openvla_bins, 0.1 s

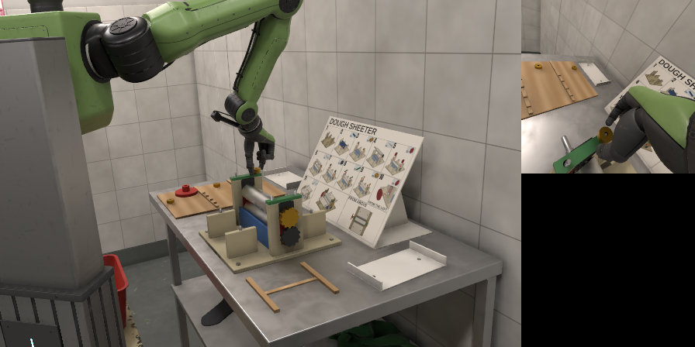R -11 -17 1343, -3 93 36, 54 -28 79, 20, tips 14 22 125, 16 71 125, 6 43 74, -10 41 66. Base. Camera 533, -6 -96 -28

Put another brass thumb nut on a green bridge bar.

128 126 128 128 128 128 53 128 128 128 128 128 128 128 128 128 128 128 128 128 128 128
